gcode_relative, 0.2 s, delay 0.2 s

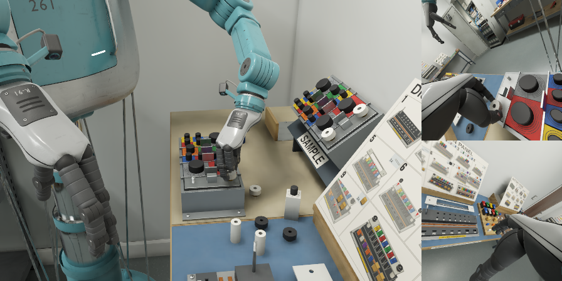R 507 -254 272, 0 0 -100, 100 0 0, 96, tips 15 -12 123, 21 106 124, 4 106 125. L 413 149 86, 0 1 -100, -20 98 1, 10, tips 16 -30 124, 15 -65 125, 7 -45 63. Base. Camera 814 -390 512, -57 68 -46, 77 64 -1

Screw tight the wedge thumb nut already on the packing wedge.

T2 G91 G1 X0.1 Y-0.4 Z0.9 A-0.3 B-0.4 C-3.6 S0.0
